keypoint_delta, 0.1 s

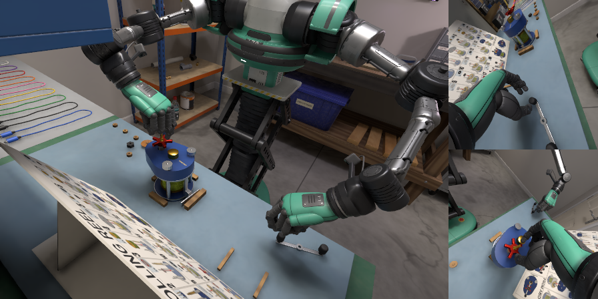R -124 338 487, 3 100 0, 96 -3 -29, 17, tips 15 24 124, 16 68 125, 6 44 74, -10 40 65, -21 39 59. L 201 442 310, -3 100 1, 97 3 -24, 31, tips 15 -24 124, 24 -70 126, 6 -70 125, -10 -40 66, -22 -39 59. Base. Camera 525, 8 60 79, 99 -12 0

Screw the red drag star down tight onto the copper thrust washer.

R500503500495501499505501500t500500500i500502500m500500500r500500500l500500501 L500500500504500499496500501t500500500i500500500m500500500r500500500l500500500 B500500500
